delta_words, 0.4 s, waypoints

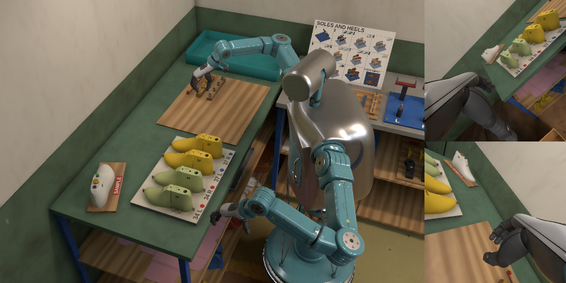R -84 1261 1755, 0 100 0, -100 0 -8, 29, tips 15 24 125, 24 68 126, 7 69 125. L 30 1249 941, 0 100 0, 91 0 -41, 96, tips 15 12 123, 21 -106 124, 4 -106 125. Base. Camera 2246, -2 67 74, 100 3 0

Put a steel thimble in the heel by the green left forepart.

R right 21 down 10 away 96 cw 18t500500500i500500500m500500500 L right 0 tipaway 0t500500500i500500500m500500500 B500500500
